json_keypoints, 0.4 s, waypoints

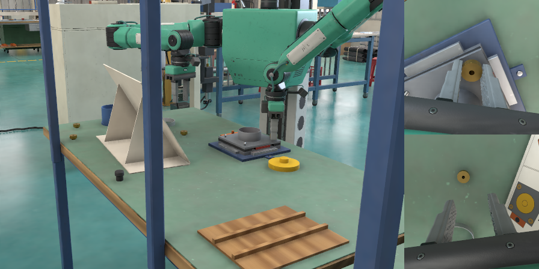R 444 -140 922, 1 0 -100, 99 -12 1, 42. L 395 215 835, -1 -2 -100, 85 52 -2, 24. Base. Camera 1730 880 1262, -78 -56 -28, -58 81 1
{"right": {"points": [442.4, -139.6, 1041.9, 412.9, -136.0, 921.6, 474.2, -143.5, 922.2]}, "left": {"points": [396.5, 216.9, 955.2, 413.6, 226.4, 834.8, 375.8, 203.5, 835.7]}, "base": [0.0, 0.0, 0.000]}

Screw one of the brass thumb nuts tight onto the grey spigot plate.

{"right": {"points": [443.2, -138.8, 1041.6, 413.6, -135.3, 921.3, 474.9, -142.8, 921.9]}, "left": {"points": [397.7, 217.6, 954.7, 404.4, 211.9, 834.6, 385.8, 219.4, 834.9]}, "base": [0.4, 0.2, 0.000]}
